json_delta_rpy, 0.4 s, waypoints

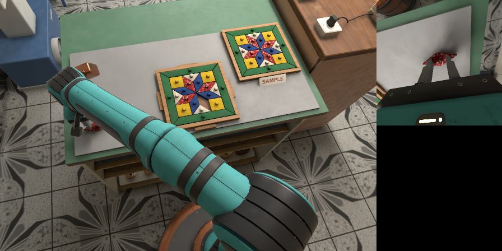R 554 380 34, 0 0 -100, -1 100 0, 31. Base. Camera 147 191 815, 39 -14 -91, -22 -97 5

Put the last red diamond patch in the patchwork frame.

{"arm": {"position": {"x": 0.0, "y": 0.1, "z": -0.2}, "grip": 0.00}, "base": {"forward": 0.1, "left": 0.1, "turn_left": 0.0}}
